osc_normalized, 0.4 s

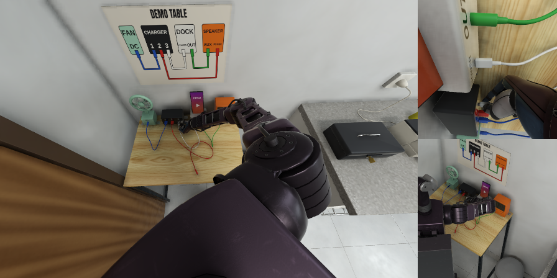R 582 -252 890, 97 23 -11, -16 21 -96, 0, tips 8 38 102, 13 49 106, 6 37 53, -8 37 47, -19 35 43. Base. Head -42 60. Camera 98 -47 1560, 37 -33 -87, -67 -74 0

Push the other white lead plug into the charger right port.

[0.012, -0.006, 0.003, 0.000, 0.000, 0.000, 1.00, 0.009, 0.005, -0.009, 0.006, -0.011, -0.016, 0.000, 0.000, 0.000, 0.000, 0.000, 0.000, 0.000, 0.000, 0.000, 0.000, 0.000, 0.000, 0.000, 0.000]
